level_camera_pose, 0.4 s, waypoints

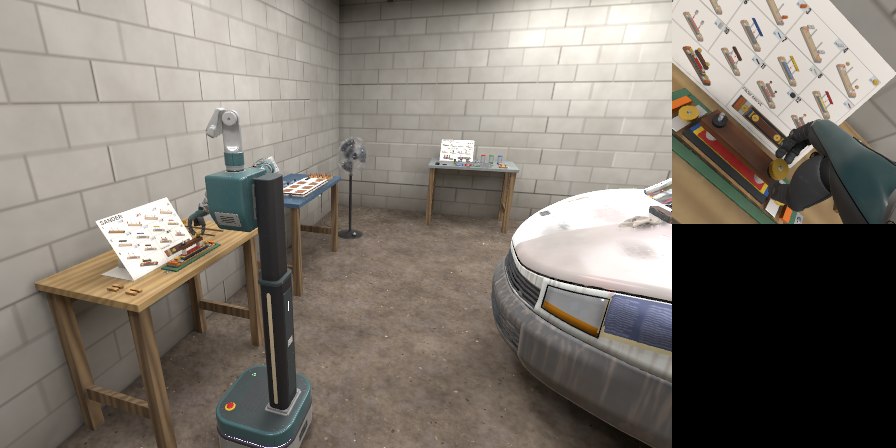R -711 657 1740, 0 100 -1, -99 0 16, 29, tips 15 24 125, 24 69 125, 6 69 125, -10 41 65, -22 39 59. Base. Camera 768, 0 33 94, 100 0 0
R322664685500600499401500516029t500500500i500500500m500500500r500500500l500500500 B500500500

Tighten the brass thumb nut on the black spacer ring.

R323664685500600499401500516029m500499500
